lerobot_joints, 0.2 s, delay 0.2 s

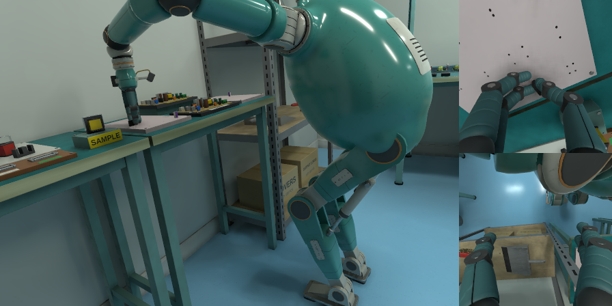R joints 73 127 2 132 -27 105 146, 221 -284 1037, -18 -1 -98, 0 100 -1, 126, tips 0 -75 146, 12 74 147, -12 74 147. L joints 127 113 -104 99 -77 80 161, 440 525 831, 0 1 -100, -88 48 1, 1, tips 0 7 145, 12 -15 146, -12 -7 144. Torso joints 332. Base. Camera -328 1003 949, 62 -73 -29, -78 -62 -12
{"right_j1.pos": 73.3, "right_j2.pos": 127.4, "right_j3.pos": 2.4, "right_j4.pos": 132.5, "right_j5.pos": -26.6, "right_j6.pos": 105.4, "right_j7.pos": 146.5, "right_grip.pos": 100, "right_thumb_x.pos": 0.0, "right_thumb_y.pos": -74.9, "right_thumb_z.pos": 145.6, "right_index_x.pos": 11.5, "right_index_y.pos": 73.6, "right_index_z.pos": 146.7, "right_middle_x.pos": -11.5, "right_middle_y.pos": 73.6, "right_middle_z.pos": 146.7, "left_j1.pos": 126.9, "left_j2.pos": 112.7, "left_j3.pos": -104.5, "left_j4.pos": 98.6, "left_j5.pos": -77.4, "left_j6.pos": 80.3, "left_j7.pos": 161.0, "left_grip.pos": 1, "left_thumb_x.pos": 0.0, "left_thumb_y.pos": 7.2, "left_thumb_z.pos": 145.2, "left_index_x.pos": 11.5, "left_index_y.pos": -14.7, "left_index_z.pos": 146.3, "left_middle_x.pos": -11.5, "left_middle_y.pos": -6.8, "left_middle_z.pos": 143.9, "t1.pos": 331.7, "forward.pos": 0.0, "left.pos": 0.0, "turn_left.pos": 0.0}

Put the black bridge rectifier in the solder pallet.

{"right_j1.pos": 73.3, "right_j2.pos": 127.4, "right_j3.pos": 2.4, "right_j4.pos": 132.5, "right_j5.pos": -26.6, "right_j6.pos": 105.4, "right_j7.pos": 146.5, "right_grip.pos": 100, "right_thumb_x.pos": 0.0, "right_thumb_y.pos": -74.9, "right_thumb_z.pos": 145.6, "right_index_x.pos": 11.5, "right_index_y.pos": 73.6, "right_index_z.pos": 146.8, "right_middle_x.pos": -11.5, "right_middle_y.pos": 73.6, "right_middle_z.pos": 146.8, "left_j1.pos": 127.7, "left_j2.pos": 113.1, "left_j3.pos": -102.7, "left_j4.pos": 98.6, "left_j5.pos": -77.0, "left_j6.pos": 82.9, "left_j7.pos": 160.4, "left_grip.pos": 0, "left_thumb_x.pos": 0.0, "left_thumb_y.pos": -1.3, "left_thumb_z.pos": 140.1, "left_index_x.pos": 11.5, "left_index_y.pos": -14.6, "left_index_z.pos": 146.3, "left_middle_x.pos": -11.5, "left_middle_y.pos": 3.9, "left_middle_z.pos": 138.7, "t1.pos": 331.7, "forward.pos": 0.0, "left.pos": 0.0, "turn_left.pos": 0.0}
